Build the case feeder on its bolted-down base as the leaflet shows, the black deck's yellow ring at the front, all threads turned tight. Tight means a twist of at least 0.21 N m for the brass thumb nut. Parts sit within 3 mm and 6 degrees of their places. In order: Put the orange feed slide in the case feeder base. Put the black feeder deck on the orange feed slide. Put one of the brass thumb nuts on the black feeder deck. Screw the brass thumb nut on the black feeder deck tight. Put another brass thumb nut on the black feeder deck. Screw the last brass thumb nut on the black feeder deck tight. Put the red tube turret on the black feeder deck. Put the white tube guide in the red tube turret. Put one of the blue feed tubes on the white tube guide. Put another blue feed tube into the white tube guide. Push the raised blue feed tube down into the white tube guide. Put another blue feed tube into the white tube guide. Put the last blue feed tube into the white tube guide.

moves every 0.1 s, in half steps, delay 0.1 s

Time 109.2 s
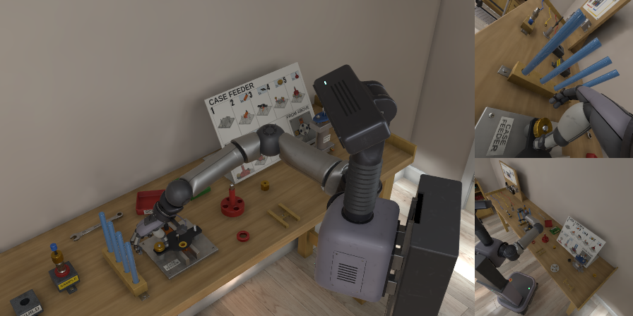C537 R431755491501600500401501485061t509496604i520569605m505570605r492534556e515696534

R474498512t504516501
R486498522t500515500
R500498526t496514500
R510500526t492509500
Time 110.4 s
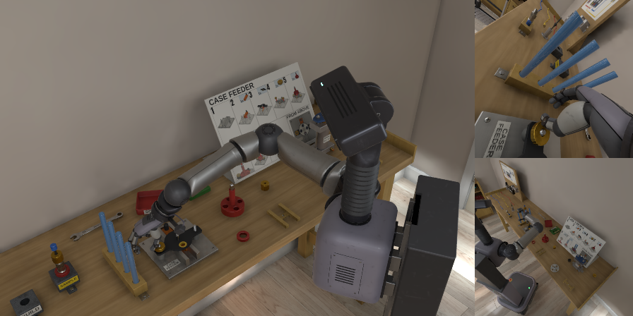C537 R429754491500600500401500485028t516529602i520569605m505570605r492534556e516695535

R488504502t487463498
R486506512t490464496
R492506524e496518500
R500506530t493472495e504514508
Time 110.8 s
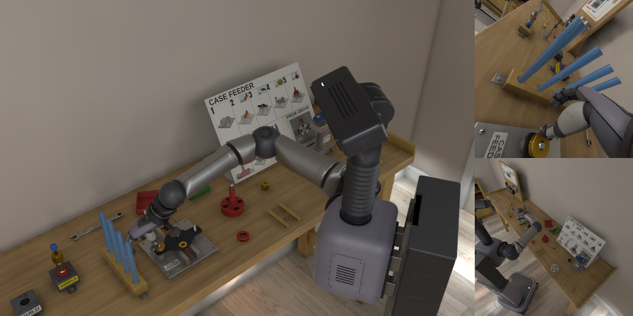C537 R426754489500600500401500485041t508516604i520569605m505570605r492534556e513696532

R514506532t494476495
R524506528t496478496
R532502514t503486498
R526496500t509502500
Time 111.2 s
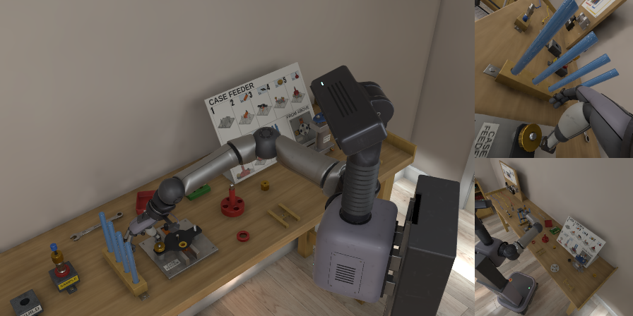C537 R427755494500600500401500485059t501498601i520569605m505570605r492534556e514697534

R520498490t509513503
R516500484t507514503
R510498480t505511502
R500500474t507511502
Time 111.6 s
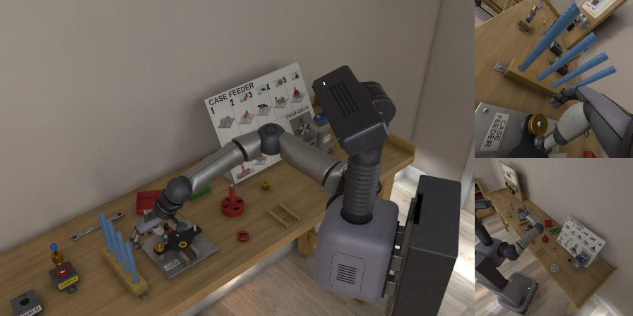C537 R431755494500600500401500485055t507501603i520569605m505570605r492534556e517696536

R488500472t508510501
R478500476t510512501
R470500486t511516501
R464500498t507520500
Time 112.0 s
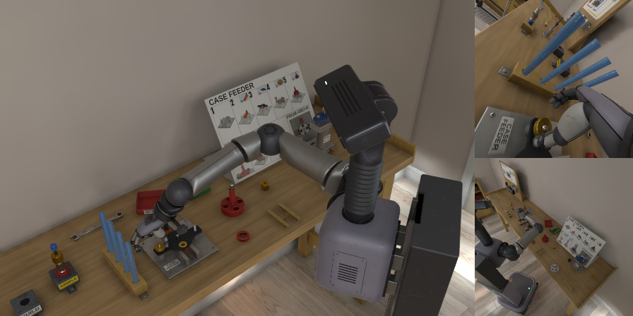C537 R431755491501600500401501485058t511498604i520569605m505570605r492534556e515696534

R460502512t501522500
R462500522t496521499
R474500520t493511499
Rt495498500
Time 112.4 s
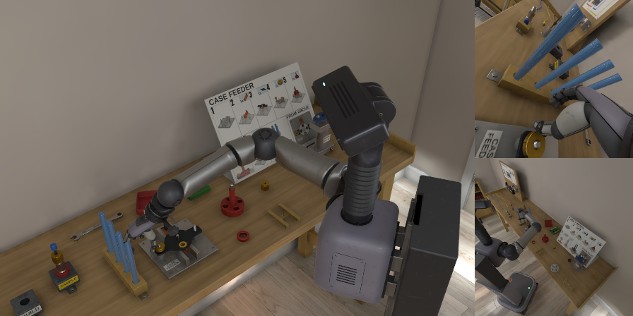C537 R425755492501600500401501485039t519517604i520569605m505570605r492534556e512697531

Rt495490501
Rt497489501
hold
Rt499496500
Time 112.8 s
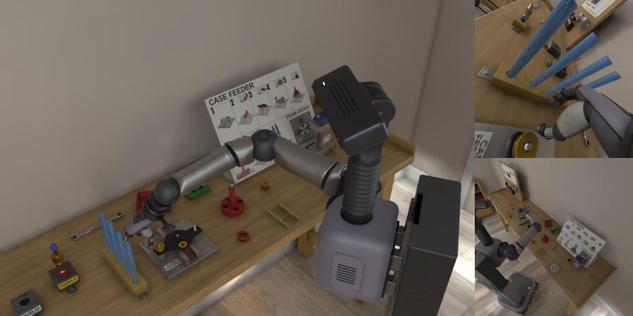C537 R423755493500600500401500485044t514513605i520569605m505570605r492534556e512697530

hold
R502500498
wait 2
R504500500e502506504
R510498500e504506508
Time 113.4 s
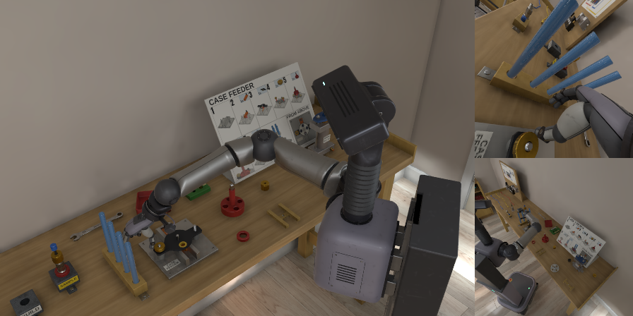C537 R423755493500600500401500485048t513509605i520569605m505570605r492534556e512697530

R514498500
R516498500
R518498502t500496500
R518498502t500493500
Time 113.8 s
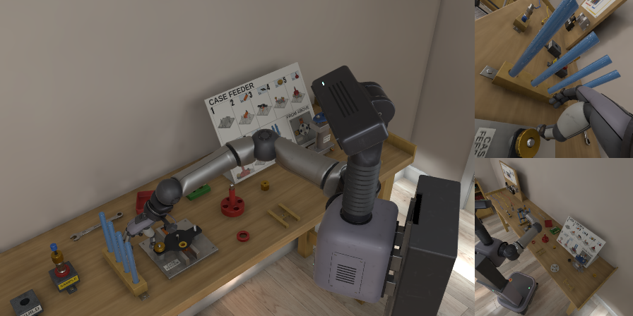C537 R424755493500600500401500485043t513514604i520569605m505570605r492534556e513698532

R520500504t500490500
R520500504t500487500
R522500504t500483500
R522500504t499479500
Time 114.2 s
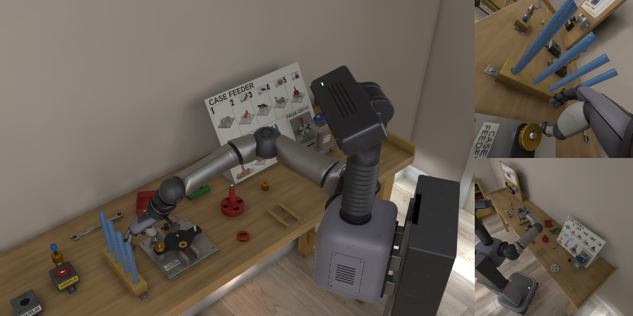C537 R426755494500600500401500485036t513521603i520569605m505570605r492534556e514697534

R524502502t499476501
R502498498500500500500t500472501
Rt500468500
Rt501466499
